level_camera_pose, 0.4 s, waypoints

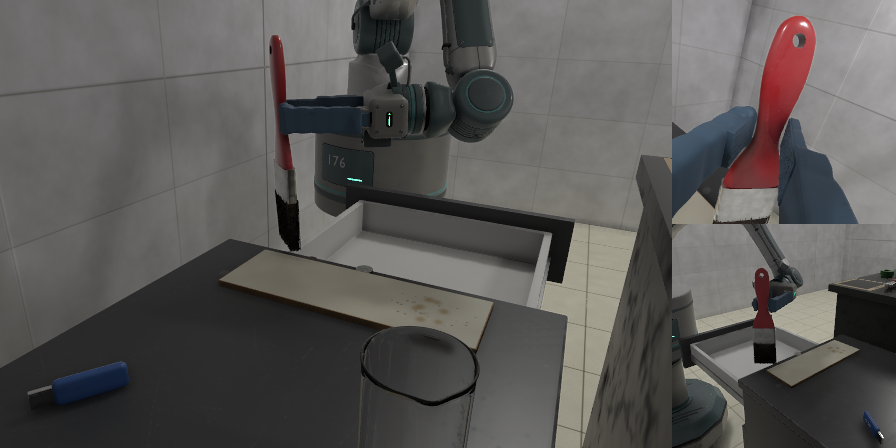R -62 108 665, -100 5 -6, -6 -3 100, 27. Camera 293, 1 36 93, 100 -3 0
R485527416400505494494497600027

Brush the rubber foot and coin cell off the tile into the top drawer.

R485529416400505494494497600012
